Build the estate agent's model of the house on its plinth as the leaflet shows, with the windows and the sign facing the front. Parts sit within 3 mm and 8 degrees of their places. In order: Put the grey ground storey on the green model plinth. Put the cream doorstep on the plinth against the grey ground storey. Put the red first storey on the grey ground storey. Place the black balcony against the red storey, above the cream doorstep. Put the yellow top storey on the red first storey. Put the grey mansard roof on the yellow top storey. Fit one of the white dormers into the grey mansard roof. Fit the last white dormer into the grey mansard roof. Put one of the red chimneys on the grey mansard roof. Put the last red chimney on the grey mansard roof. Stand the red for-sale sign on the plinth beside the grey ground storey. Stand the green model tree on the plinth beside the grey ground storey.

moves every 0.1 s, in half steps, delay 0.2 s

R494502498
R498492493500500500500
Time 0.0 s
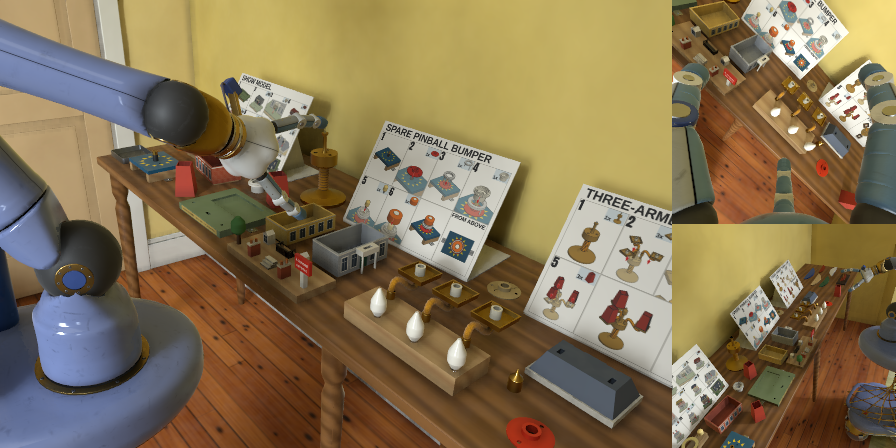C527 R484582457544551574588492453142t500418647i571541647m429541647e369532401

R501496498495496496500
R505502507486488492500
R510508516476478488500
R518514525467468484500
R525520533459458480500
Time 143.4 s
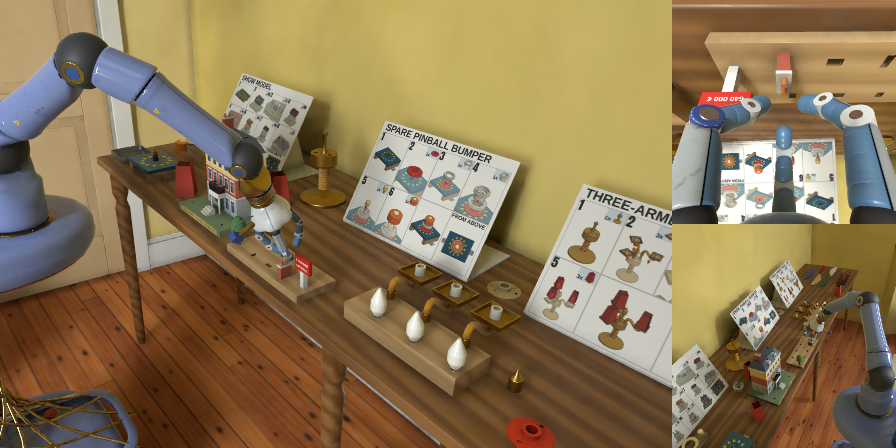C527 R479656527531591528478478595031t500477646i521512646m479512646e385553499

hold
R495512497499500499500
R495524497497498497500
R495530497
R495530497
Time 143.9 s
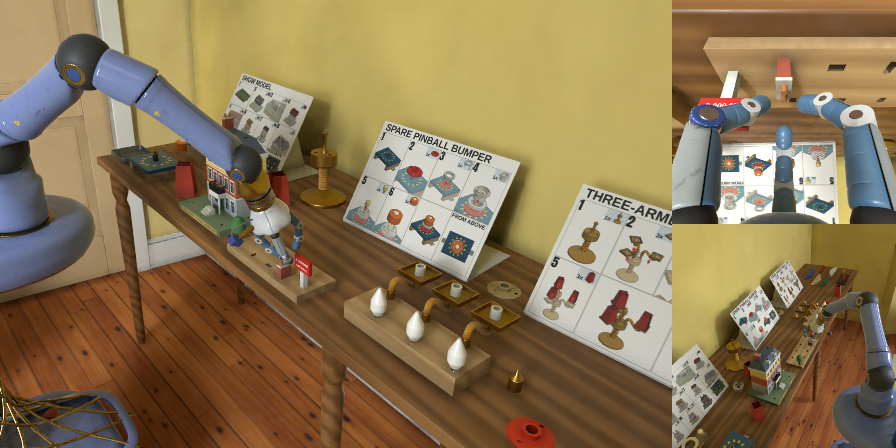C527 R479658527532591527477479595031t500477646i521512646m479512646e385554499

R495530497
R496526498t500502500i498499500m502499500
R496520496t500508500i493496500m507496500
R496514496t500502500i499499500m501499500
R496508496t500504499i494497498m506497498
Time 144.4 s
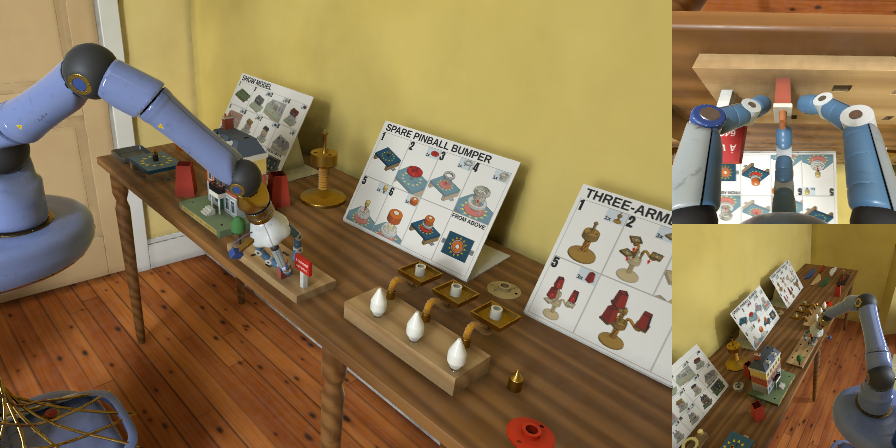C527 R479665527532591527477480595029t500478646i520511646m480512646e388558498

Rt500503500i497499500m503498500
Ri497498501
Rt500504501i498499501m502499501
Rt500501500i500499500m501500500
R497500497t500503498i496497497m504498498
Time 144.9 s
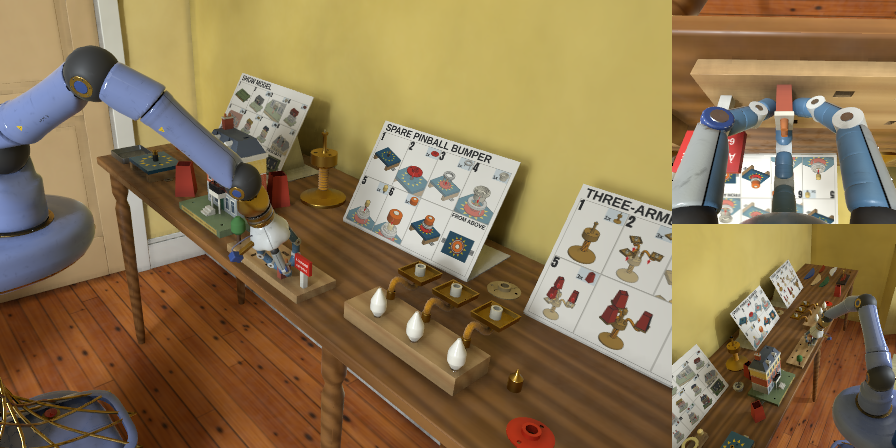C527 R479666527533591527477480595017t500484647i515509647m486508646e388559498

R497496497i495497497
R497490497t500504498m504497498
R496484496m503498499
R496478496
R497474497i496497498
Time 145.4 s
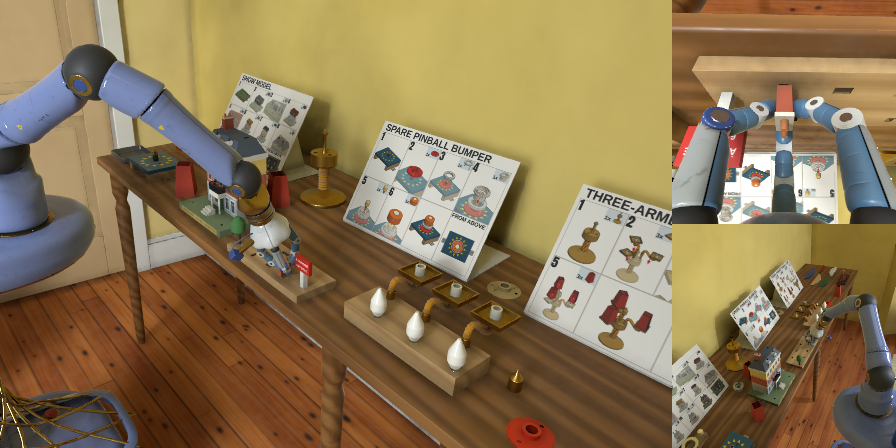C527 R479665527532591527477480595013t500485646i513508646m488507645e388558498

R496474498t500503499i497497499m502499499
R497484497
Ri497496499
hold
hold
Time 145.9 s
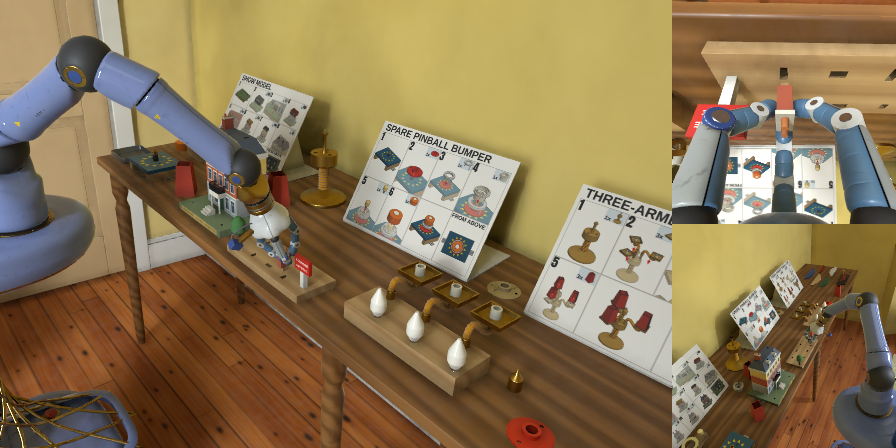C527 R479659527533591527477480595013t500485646i513508646m489507645e386555499

R494478502
R491456511
R482440532
R475436554501502501500
R469434570500500503500
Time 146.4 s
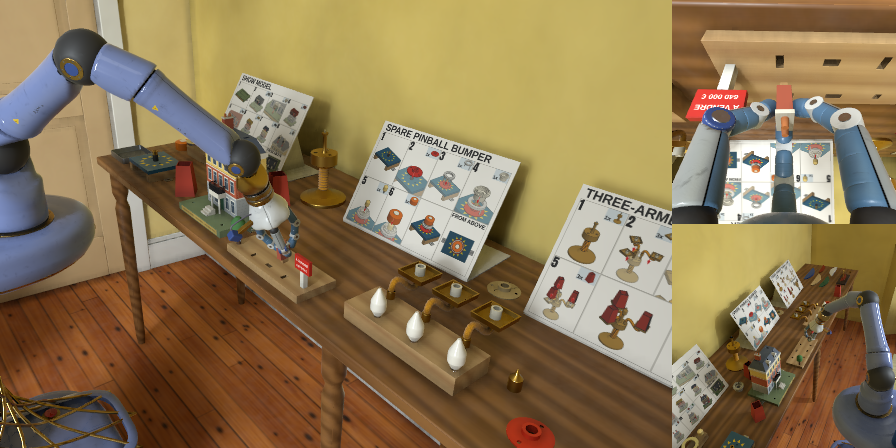C527 R478653529533591527477480595013t500485646i514508647m489507645e384552500

R467434580500500503500
R467436583500500503500i496496498
R465438584500500503500t500504498
R464440586501500504500i496495497m503499499
R462442587501500504500
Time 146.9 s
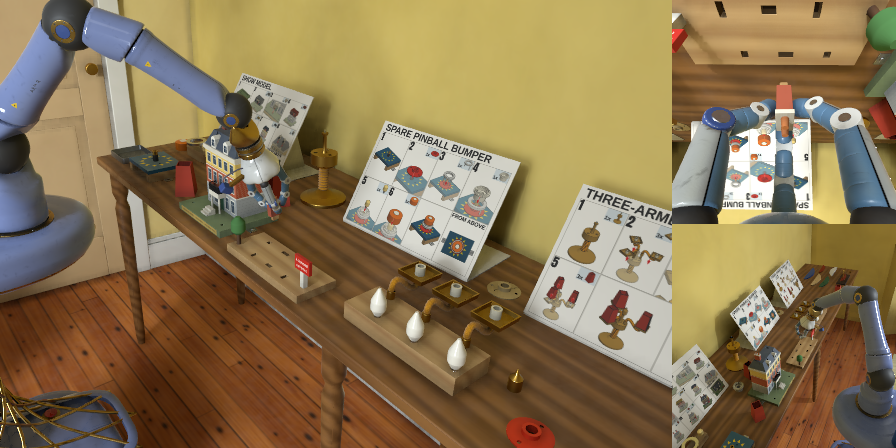C527 R470636550531592525478481596013t500485646i513508647m489507645e375540513

R462442587
R463444588500500503500
R462444590
R462446590500498503500
R463446588501498504500
